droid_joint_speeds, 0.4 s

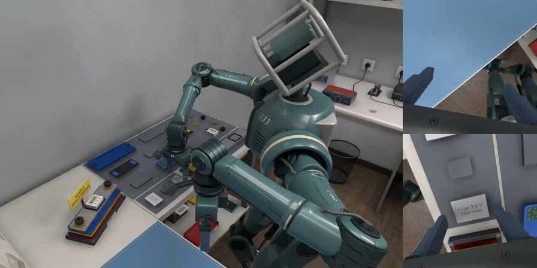R joints 96 24 -114 104 -90 68 24, 414 -69 43, 0 0 -100, 82 -58 0, 73. L joints 34 105 -12 130 -66 99 -144, 273 370 260, 0 0 -100, 0 -100 0, 110. Torso joints 418. Base. Camera 254 886 849, 6 -84 -54, -100 -8 2

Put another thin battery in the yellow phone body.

[-0.05, -0.01, -0.03, -0.03, -0.05, -0.03, -0.01, 0.34, 0.00, 0.00, 0.00, 0.00, 0.00, 0.00, 0.00, 0.00, 0.000, 0.000, 0.000, 0.000]
